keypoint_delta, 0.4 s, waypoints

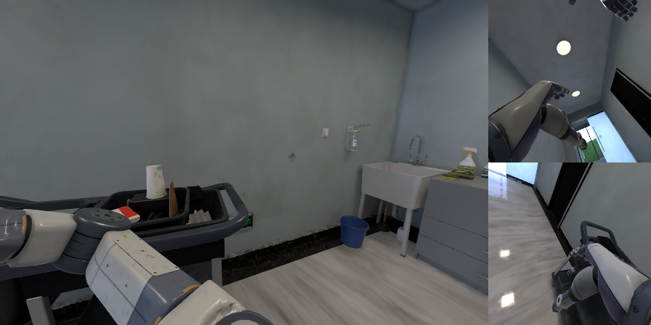R -553 226 71, -21 97 -9, -92 -16 37, 96, tips 15 -12 123, 21 106 124, 4 106 125, -13 107 122, -28 104 102. L -539 456 -237, -100 1 1, 1 100 0, 96, tips 15 12 123, 21 -106 124, 4 -106 125, -13 -107 122, -28 -104 102. Base. Head -86 12. Camera 1332, 0 21 98, 100 0 0

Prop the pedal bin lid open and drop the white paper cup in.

R535420624418493465469466534 L500500500t500500500m500500500 B500500500 E500500
